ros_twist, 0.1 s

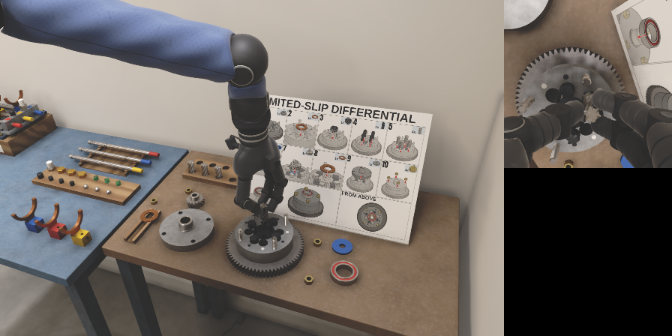R 594 -742 906, 2 -5 -100, 49 -87 6, 6, tips 0 -15 176, 15 13 177, -15 15 178. Base. Camera -131 -587 1524, 81 -15 -57, -22 -97 -6

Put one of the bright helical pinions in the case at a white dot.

twist: {linear: {x: 0.001, y: -0.007, z: -0.021}, angular: {x: 0.00, y: 0.00, z: 0.00}}
gripper: {position: 0.000}
thumb: {thumb_x: 0.000, thumb_y: 0.000, thumb_z: 0.000}
index: {index_x: 0.000, index_y: 0.000, index_z: 0.000}
middle: {middle_x: 0.000, middle_y: 0.000, middle_z: 0.000}
cmd_vel: {linear: {x: 0.000, y: 0.000}, angular: {z: 0.00}}
